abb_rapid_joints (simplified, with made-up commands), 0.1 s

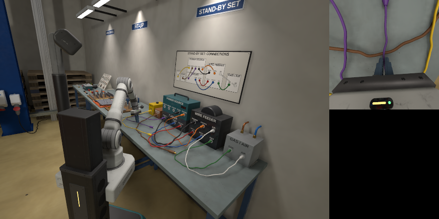R joints -12 42 84 -13 59 121, 654 76 25, -4 -21 -98, -98 20 0, 5. Torso joints 439. Base. Camera -637 -457 616, 93 19 -31, 23 -97 7
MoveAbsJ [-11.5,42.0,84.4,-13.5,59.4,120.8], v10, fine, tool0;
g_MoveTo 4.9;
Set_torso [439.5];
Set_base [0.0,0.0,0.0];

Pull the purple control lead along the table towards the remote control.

MoveAbsJ [-11.5,42.0,84.2,-13.4,59.5,120.6], v10, fine, tool0;
g_MoveTo 44.8;
